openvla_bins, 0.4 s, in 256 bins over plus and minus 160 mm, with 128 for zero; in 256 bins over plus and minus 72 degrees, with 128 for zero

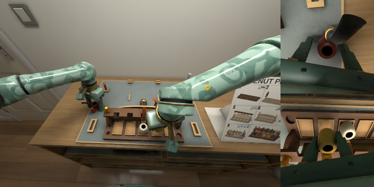R 73 131 410, -4 55 84, -97 17 -15, 37. L -250 69 577, -6 79 61, -94 -25 23, 64. Base. Camera 506, 0 -68 -73

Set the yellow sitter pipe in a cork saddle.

128 148 148 128 128 128 64 128 128 128 128 128 128 148 128 128 128
